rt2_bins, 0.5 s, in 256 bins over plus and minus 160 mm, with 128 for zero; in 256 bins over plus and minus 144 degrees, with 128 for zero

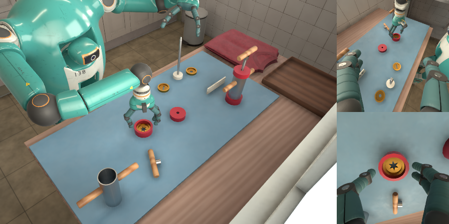R 467 -44 922, 0 -2 -100, 63 78 -1, 77, tips 0 -46 146, 12 48 146, -12 49 147. L 405 293 1148, 22 -78 -59, -96 -28 1, 126, tips 0 75 145, 12 -74 147, -12 -74 147. Base. Camera 893 -536 1683, -36 57 -73, 82 57 4

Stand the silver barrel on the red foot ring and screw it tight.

0 143 86 169 128 129 150 101 128 128 128 128 125 128 128 124 128 128 128 128 128 128 128 0 128 128 128 128 128 128 128 128 128 128 128 128
